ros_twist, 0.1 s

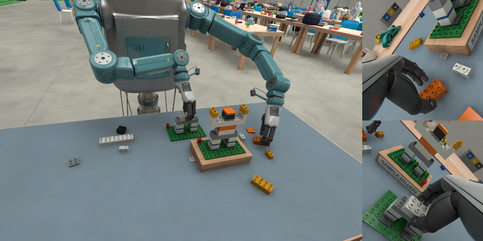R 417 113 95, 1 0 -100, 100 1 1, 28, tips 14 26 124, 23 69 126, 6 69 125. L 555 409 35, 0 0 -100, -89 45 0, 40, tips 15 -19 124, 24 -74 125, 7 -75 125. Base. Camera 1036 -114 524, -78 25 -57, 27 96 6

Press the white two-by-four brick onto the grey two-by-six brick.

right_twist: {linear: {x: 0.000, y: 0.000, z: 0.000}, angular: {x: 0.00, y: 0.00, z: 0.00}}
right_gripper: {position: 0.029}
right_thumb: {thumb_x: 0.009, thumb_y: -0.018, thumb_z: 0.002}
right_index: {index_x: 0.000, index_y: 0.011, index_z: 0.003}
right_middle: {middle_x: 0.000, middle_y: 0.010, middle_z: 0.002}
left_twist: {linear: {x: 0.000, y: 0.001, z: -0.045}, angular: {x: 0.00, y: 0.00, z: 0.00}}
left_gripper: {position: 0.036}
left_thumb: {thumb_x: -0.001, thumb_y: -0.020, thumb_z: 0.000}
left_index: {index_x: 0.000, index_y: 0.025, index_z: 0.000}
left_middle: {middle_x: -0.005, middle_y: 0.025, middle_z: 0.000}
cmd_vel: {linear: {x: 0.000, y: 0.000}, angular: {z: 0.00}}
